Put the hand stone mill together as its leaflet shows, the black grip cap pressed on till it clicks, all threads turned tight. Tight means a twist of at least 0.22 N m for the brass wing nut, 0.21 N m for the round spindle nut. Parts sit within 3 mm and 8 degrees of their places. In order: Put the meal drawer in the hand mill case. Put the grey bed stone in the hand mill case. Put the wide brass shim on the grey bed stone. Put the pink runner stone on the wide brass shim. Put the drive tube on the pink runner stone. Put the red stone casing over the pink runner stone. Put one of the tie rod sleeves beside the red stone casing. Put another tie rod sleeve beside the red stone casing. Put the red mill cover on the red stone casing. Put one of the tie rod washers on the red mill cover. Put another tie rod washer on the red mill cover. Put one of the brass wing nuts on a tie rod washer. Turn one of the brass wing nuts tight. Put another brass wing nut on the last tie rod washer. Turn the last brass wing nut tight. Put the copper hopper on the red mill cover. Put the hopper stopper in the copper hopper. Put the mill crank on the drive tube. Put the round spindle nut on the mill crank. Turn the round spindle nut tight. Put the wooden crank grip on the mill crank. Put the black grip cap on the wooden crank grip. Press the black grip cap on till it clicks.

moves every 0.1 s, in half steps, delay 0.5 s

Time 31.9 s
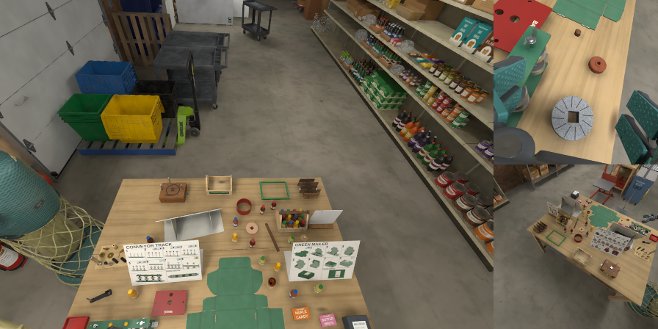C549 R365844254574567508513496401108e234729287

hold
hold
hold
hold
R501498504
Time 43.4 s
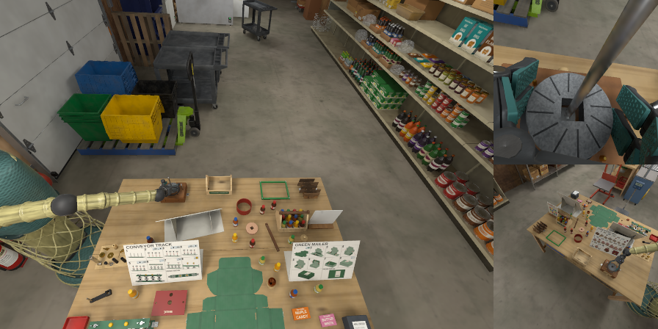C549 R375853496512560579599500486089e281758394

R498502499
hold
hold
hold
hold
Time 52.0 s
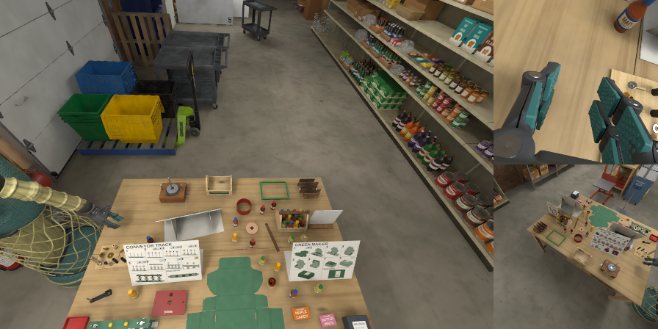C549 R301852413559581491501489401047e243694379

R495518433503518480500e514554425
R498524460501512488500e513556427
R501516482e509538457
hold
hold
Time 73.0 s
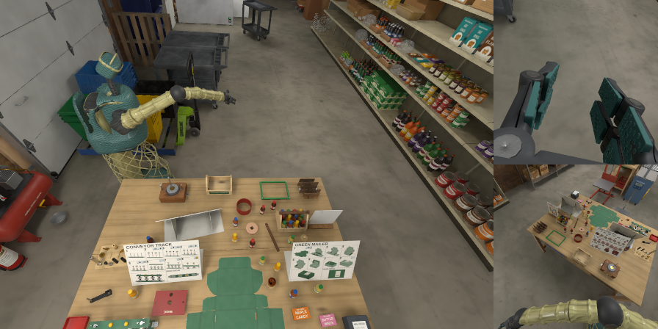C549 R486806726528563573593500464050e388722610

B545500482
B549500479
R502500499 B552500477
B555500474
B557500471
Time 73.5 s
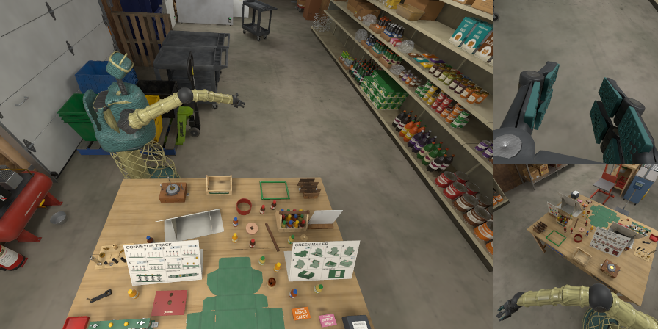C549 R511806712533563570590500457050e405722603

B559500468
B561500466
B563499464
R501502498 B563499463
B564499463
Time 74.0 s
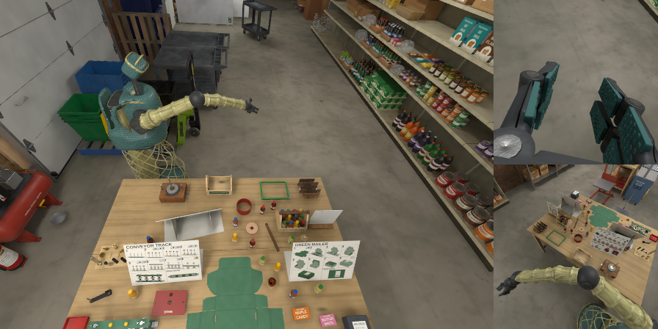C549 R542806692539563567586500449050e424722595

B564499462
B565499461
B564498462
B565498461
B563498464
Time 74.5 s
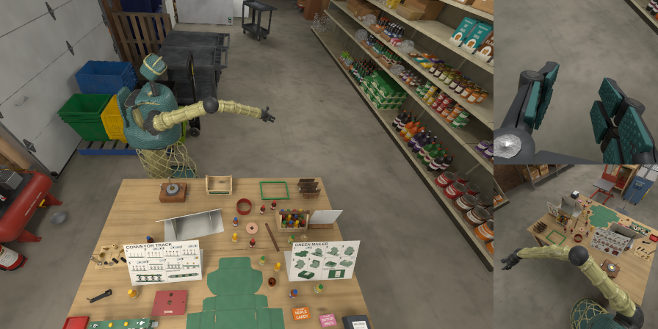C549 R580806659547563562579501439050e450722578

B562498465
B560498465
B558499467
B556499469
B554499468
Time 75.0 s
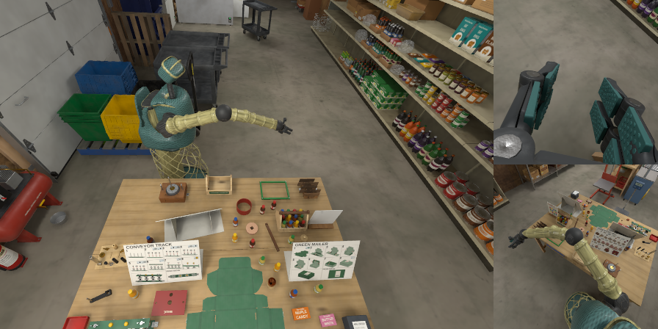C549 R614806618556563554569501428050e474722557

B552499469
B548499472
B545499474
B541499476
R499498504 B537499479
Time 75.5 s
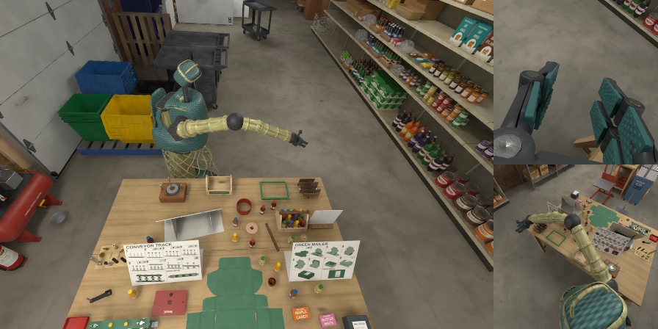C549 R640806578562563547560501420050e494722535

B534499481
B529499484
R499500504 B524499487
R499498504 B520500489
B516500492
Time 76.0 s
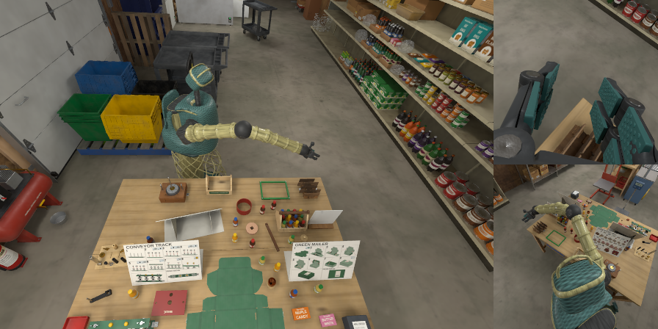C549 R658806542567563540551501414050e509722512

B511500493
B506500496
R498496501
hold
hold
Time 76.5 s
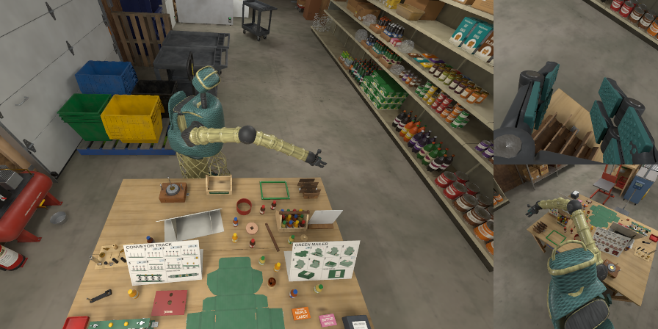C549 R665806526568563537547501412050e514722503

hold
hold
hold
hold
hold
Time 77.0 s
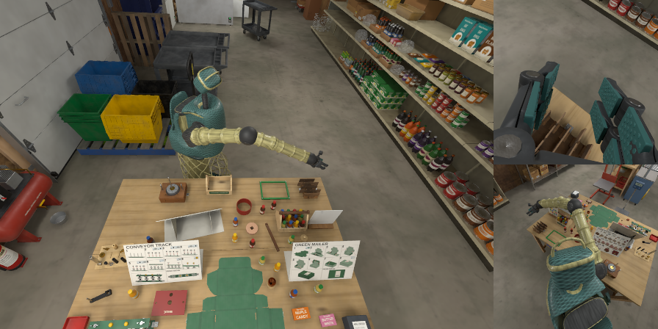C549 R666806523569563536546501411050e516722501

hold
R482502489497494503540
R463506474493488504540
R439510455488480507540
R420516442485474510538
R411518437484470512500
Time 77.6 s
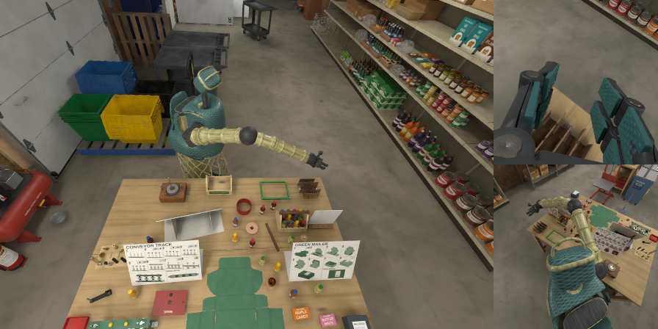C549 R666806523569563536546501411050e516722501

R408520434486466513500
R406520434486464513500
R406522432488464513500e460498454
R408520432491464512500e463504453
R408518432491464512500e462506455
